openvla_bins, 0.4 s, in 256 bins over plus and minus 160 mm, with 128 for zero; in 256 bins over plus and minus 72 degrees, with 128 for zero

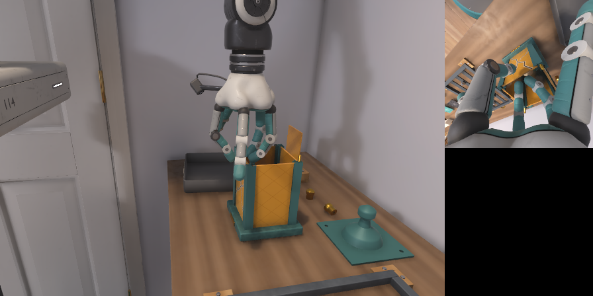R 39 11 529, -1 94 34, 98 -5 18, 24, tips 0 -22 146, 111 -36 131, 11 15 146, -11 15 146, -111 -36 131. Base. Camera 342, 1 -94 -34

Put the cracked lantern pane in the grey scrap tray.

128 138 132 128 128 128 26 128 130 128 128 127 128 128 128 129 129 128 128 129 128 128 128 128 128
